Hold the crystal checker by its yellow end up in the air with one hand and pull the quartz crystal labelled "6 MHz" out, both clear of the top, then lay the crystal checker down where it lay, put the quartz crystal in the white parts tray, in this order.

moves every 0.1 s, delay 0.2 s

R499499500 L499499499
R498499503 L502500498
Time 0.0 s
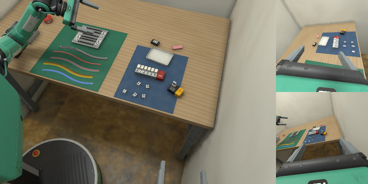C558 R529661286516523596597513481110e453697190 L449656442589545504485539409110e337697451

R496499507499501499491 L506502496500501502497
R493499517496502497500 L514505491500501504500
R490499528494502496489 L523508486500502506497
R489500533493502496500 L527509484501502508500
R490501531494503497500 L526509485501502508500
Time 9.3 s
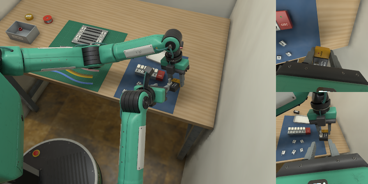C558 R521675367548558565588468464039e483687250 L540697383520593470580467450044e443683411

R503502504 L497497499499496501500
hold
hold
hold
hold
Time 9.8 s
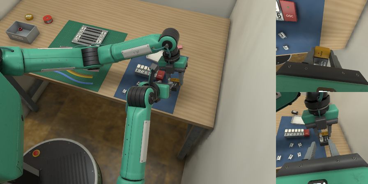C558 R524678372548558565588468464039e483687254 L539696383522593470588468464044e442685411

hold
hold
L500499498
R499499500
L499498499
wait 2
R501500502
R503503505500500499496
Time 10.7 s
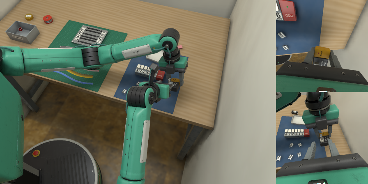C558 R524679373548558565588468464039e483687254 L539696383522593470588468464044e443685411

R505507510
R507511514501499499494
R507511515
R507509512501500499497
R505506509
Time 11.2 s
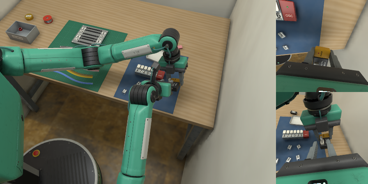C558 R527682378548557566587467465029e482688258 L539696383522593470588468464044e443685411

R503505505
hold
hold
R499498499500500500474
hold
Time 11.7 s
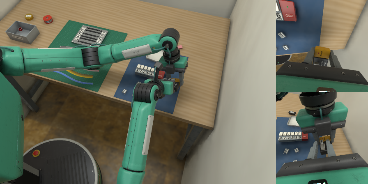C558 R530685381549556566587467464026e481689261 L539696383522593470588468464044e443685411

R499499500
hold
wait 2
R499497500
R499495501
R498493502 L499499499
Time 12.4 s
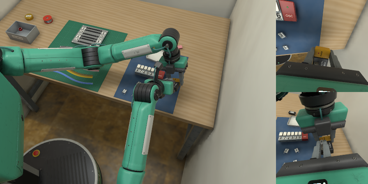C558 R530685381549557566587467464008e481689261 L539696383522593470588468464044e443684411

R498492502
R498492503
R498493502
hold
hold
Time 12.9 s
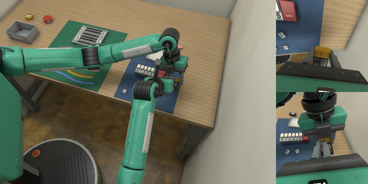C558 R529683383549557566587467464008e482687262 L539696383522593470588468464044e443685411

hold
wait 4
R497497496
R495495492
R492492486 L499499500501503499500
R489491481 L500500502501507499500
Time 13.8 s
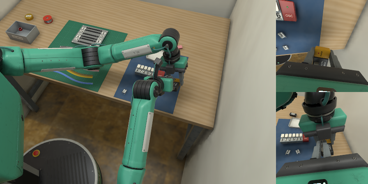C558 R529682382549557566587466464008e482687261 L539696383522593470588468464044e443685411

R487491478 L502501503503512498500
R487492478 L503502503504516497500
R491494483 L503504503505518497500
R494497489 L503504503505519498500
R497499495 L504505502505519498500
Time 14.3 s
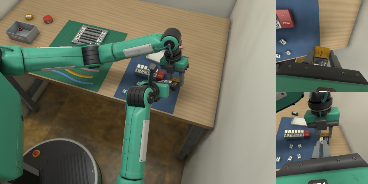C558 R524678373549556566587466464008e482688253 L540697384520594471579467449044e443682412

L504506501505519497500
L503506500505519497500
L502505500505519497500e506494492
L502505500505519497500
L502506500505519497500
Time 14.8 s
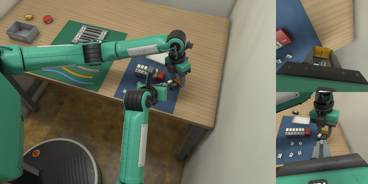C558 R522678370549557566587467464008e482688251 L542701385514595474552470420044e446677410

L501506499505519497500
L501507499505519498500
L501507499505519498500
L501507499505519497500
L501506500505519497500
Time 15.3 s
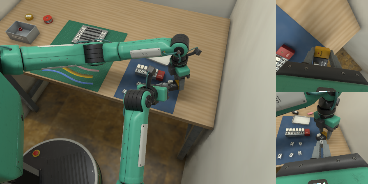C558 R522678370549557566587467464008e482688251 L544705385510597478519477405044e448674408

L501506500504519497500
L501506500504519498500
L500507500505519498500
L500507500505519497500
L500507500505519497500
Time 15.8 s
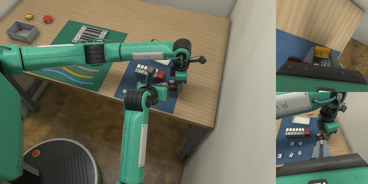C558 R522678370549557566587467464008e482688251 L545709385508598482487484402044e449673407

L500507500505519497500
L500506500505519497500
L500507500505519498500
L500509500505518498500
L500511499503513498500
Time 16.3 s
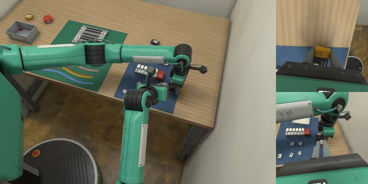C558 R522678370549557566587467464008e482688251 L546714385509599489450495414044e449672407

L499512500502508498500
L499511500
L499509499e502505492
L499505499500500500500
L498503499500500500526
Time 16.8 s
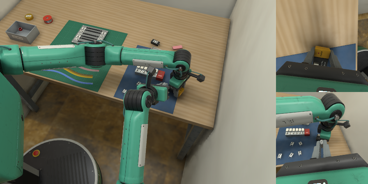C558 R522678370549557566587467464008e482688251 L546720385510599492436500423044e449675406

hold
hold
hold
hold
hold
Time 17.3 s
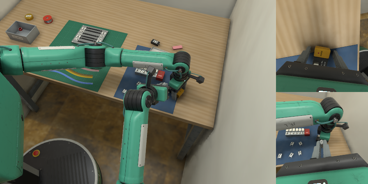C558 R522678370549557566587467464008e482688251 L546722385510599492436500423070e449676406

L499497500
L499495500
L499491499
L498488500
L498484500
L498481501500499501500
L498481500498494502500
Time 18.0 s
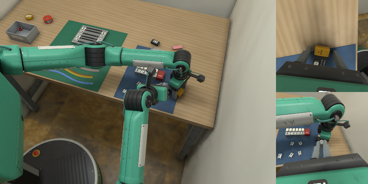C558 R522678370549557566587467464008e482688251 L546719385510599492436500423070e449674406

L497484500496488504500
L496487500495484505500
L497488499494482505500
L497490499494481506500
L497489499494482506497
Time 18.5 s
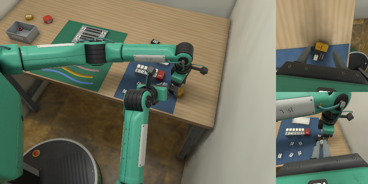C558 R522678370549557566587467464008e482688251 L546711386506599489448493415070e450670406

L497489499494482506500
L497489500494482506497
L496489500494482506500
L497489499495482505497
L497489499495482505500
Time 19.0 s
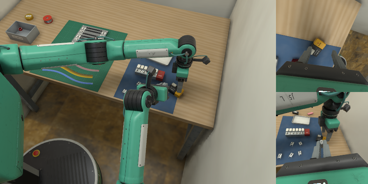C558 R522678370549557566587467464008e482688251 L545706385500598478481479404064e452666404

L497489499494482506496
R502502501 L497489500494482506500
R506505503501500499500 L497489500494482505497e501500498
R510509506503500498500 L497489500494482505500
R512511507504500498500 L497490499494482506497
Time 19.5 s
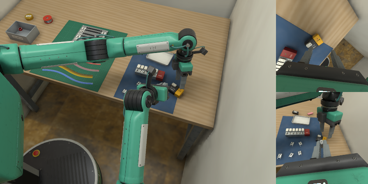C558 R523679370549556566587467464008e482689251 L544700385499594467519468407054e452665405

R513511507504500498500 L497489499494482506500
R513511507503499497500 L497489499494482506497
R513512508503499497500 L497489500494482506500
R513512507504500498500 L497489499495482506496
R514511507504500498500 L498489499495482505500
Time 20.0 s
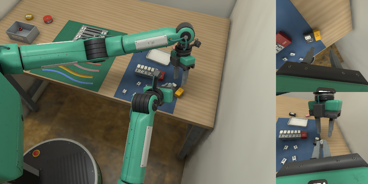C558 R530684374550551570586466463008e480692252 L543695385501590457549462421048e451666407

R514511507504500498500 L498489499494482505497
R513511507503500497500 L497489499494482505500
R512511507503500497500 L497490498494483506500
R510509506503500498500 L498494497495486505500
R508507504502500499500 L499499496497491503500
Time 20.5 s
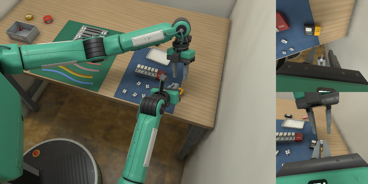C558 R538691379552544573585464461008e478696255 L542689385508586449578463449041e448671411

hold
R500500500
R499499499 L499499499500500500500
hold
L499499499500500500497
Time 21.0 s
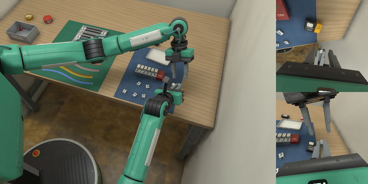C558 R541694381553541574584464460008e477696256 L542689385510584447584464460041e448672411

L499502498e502501494
L499505496500500500494
L500511492
L501514490
L501515490
L501513491500500500497
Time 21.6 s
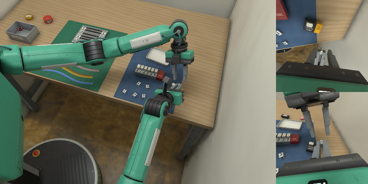C558 R541694380553541574584464460008e477696256 L543691383510584447585464460035e448674409

L500510493
L500506495
L499502497
hold
hold
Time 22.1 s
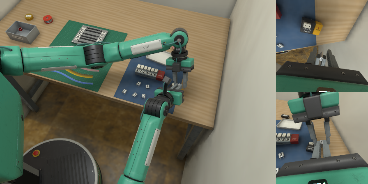C558 R541694380553541574584464460008e477696256 L544698379510584447585465460032e448677407

L499498500500500499468
L499499499
L499499499500500500500
hold
hold
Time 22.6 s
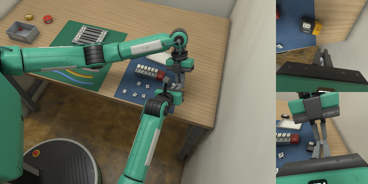C558 R541694380553541574584464460008e477696256 L544698379511584447584464460008e447677407

hold
R499499500501499499522
hold
R499499500500500500500
hold
R497497497500500500504 L498498502501501499500
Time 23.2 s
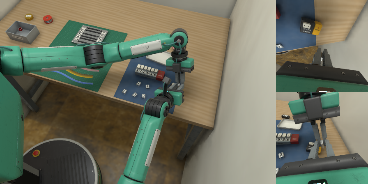C558 R541694381552541575585464460030e477696256 L544698379510584447584464460008e448677407

R495496493 L497496505503502498500
R491491487500500500512 L495494513506503497500
R485486480 L493494524510504495500
R480479473500500500518 L492497533514506493500
R477474467 L491500536515507492500
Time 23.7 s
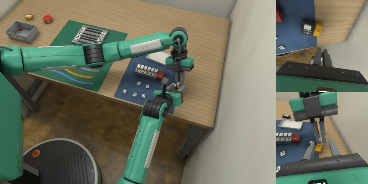C558 R539692377552541575585464460046e477697251 L543697383512587452582464455008e446677411

R477472467500500500512 L490502538516507492500e488504519
R479474470 L490503539516507492500
R484480478500500500504 L491504537516507492500
R489486486 L491504538516507492500
R493492493 L490505539516507492500
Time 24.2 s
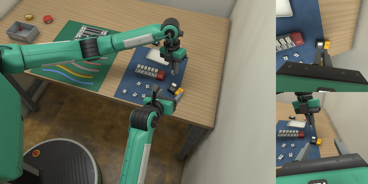C558 R528680362553541574584464460076e477696239 L539698401520594473571467438008e440679420

R497496497 L490506539516507492500
L491506538516508491500
L491506537516508491500
L491506537516507492500
L492506536515507492500
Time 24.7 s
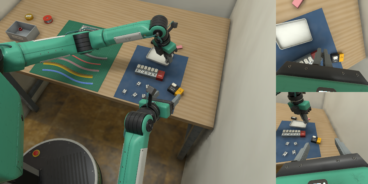C558 R525677358553541574584464460080e477695236 L535701422533594498557478421008e429681433

L492506535515507492500e476508516
L492506533515506492500
L493505527512505493500
L495503518508504495500
L497501509505502498500
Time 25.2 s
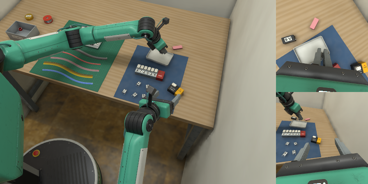C558 R525677358553541574584464460080e477696236 L531705441548586519545495411008e416684444

R500499498 L499500503502501499500
hold
hold
hold
L499503499
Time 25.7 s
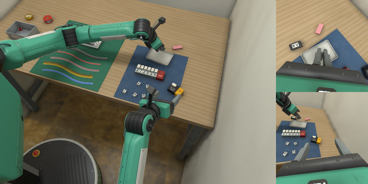C558 R526677358553541574584464460080e477695236 L530706447553582523541500409008e411685447

L500508500
L501516501
L501521501
L500520500
L500516500
L499510499
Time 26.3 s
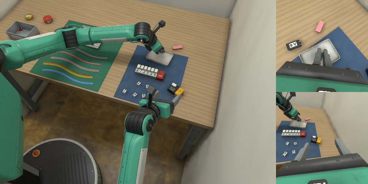C558 R526677358553541574584464460080e477695236 L530713447552582523541500409008e410687446

L499506499500500500527
L499503499
hold
hold
hold
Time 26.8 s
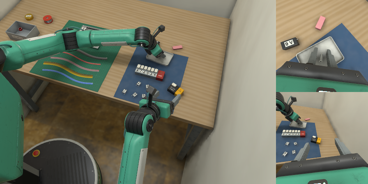C558 R526677358553541574584464460080e477695236 L531719447552582523541500409035e410689445

hold
hold
L499495499
L499489499
L498480499
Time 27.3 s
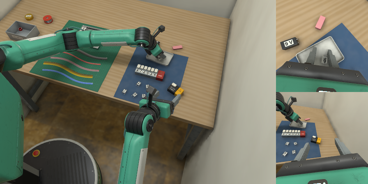C558 R526677358553541574584464460080e477695236 L531719447552582523541500409035e410689445

L496472498501500500528
L492463495
L488460493500500500540
L486463493499500500528
L486470493500500500515
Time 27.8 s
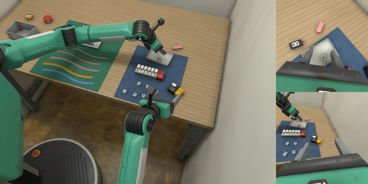C558 R526677358553541574584464460080e477695236 L528706446552582524541501409066e410685447

L490480494500500500500
L493488496
L496494498
hold
hold
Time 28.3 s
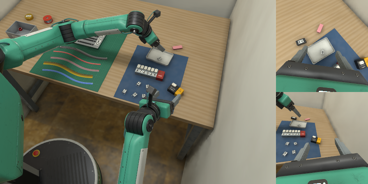C558 R526677358553541574584464460080e477695236 L523694444552582524541500409090e408681450

hold
hold
hold
hold
hold
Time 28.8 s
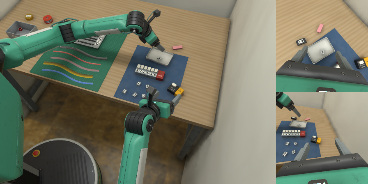C558 R526677358553541574584464460080e477695236 L523694444552582523541500409090e408681450

hold
hold
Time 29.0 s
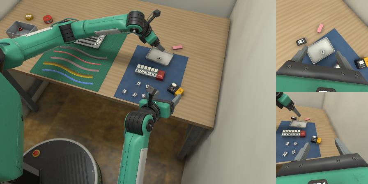C558 R526677358553541574584464460080e477695236 L523694444552582523541500409090e408681450

hold
R499499499
done
